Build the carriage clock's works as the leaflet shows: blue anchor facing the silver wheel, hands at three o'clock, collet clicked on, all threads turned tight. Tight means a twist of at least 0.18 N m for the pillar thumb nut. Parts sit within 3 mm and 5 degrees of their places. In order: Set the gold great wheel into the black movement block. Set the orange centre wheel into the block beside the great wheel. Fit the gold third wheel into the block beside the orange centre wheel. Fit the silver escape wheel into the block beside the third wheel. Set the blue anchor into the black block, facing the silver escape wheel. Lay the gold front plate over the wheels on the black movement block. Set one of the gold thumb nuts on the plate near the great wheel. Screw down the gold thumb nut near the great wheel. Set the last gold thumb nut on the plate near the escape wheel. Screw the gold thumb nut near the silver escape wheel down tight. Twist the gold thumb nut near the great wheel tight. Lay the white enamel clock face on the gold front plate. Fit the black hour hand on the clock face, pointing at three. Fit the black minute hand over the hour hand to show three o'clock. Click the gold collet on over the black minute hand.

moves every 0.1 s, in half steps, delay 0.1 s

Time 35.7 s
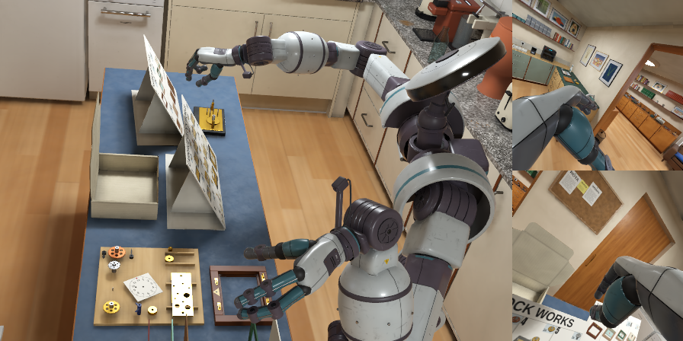C535 R485757729460590519410457510006t521539653i524576655m508554593e634735767 L525695448410543504509511599119t521514652i530370654m506370654e610783449

R466506391488508503500
R466502391488508503500e411552462
R466504391489508505500e410548456
R467502393489510505500e408548450
R467506393488510503500e407550443
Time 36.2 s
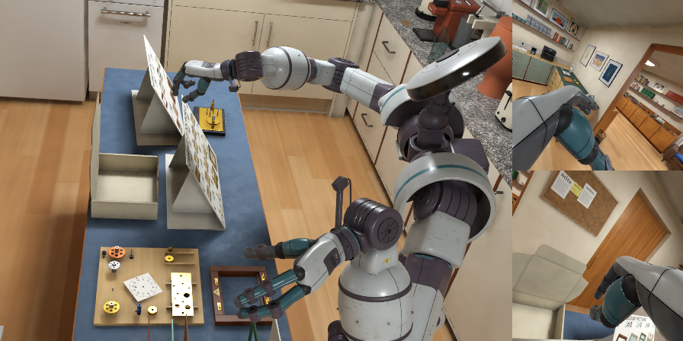C535 R476757700458590512413456523006t521539653i524576655m508554593e611749758 L525695448410543504509511599119t521514652i530370654m506370654e610783449

R464504392488508503500e408544438
R464506392488508503500e410540434
R465516394489510502500e413540427
R467530397492510498500e417540423
R469548403494510494500e426538422
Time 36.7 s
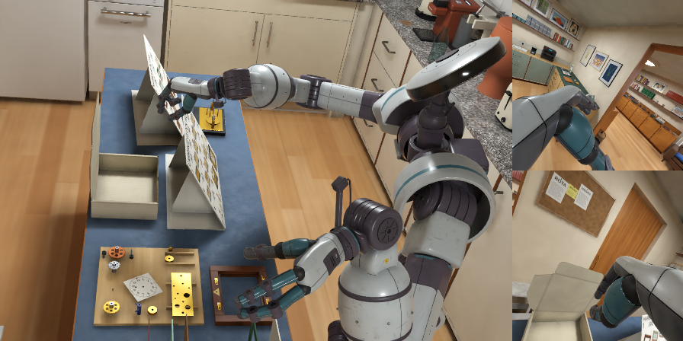C535 R468760672456590505416457535006t521539653i524576655m508554593e588761742 L525695448410543504509511599119t521514652i530370654m506370654e610783449

R470562412495510489500e433536422
R471574418497510485500e440534422
R471576421497510485500e445532421
R474580422497510485500e451530420
R474582422497510485500e454530418
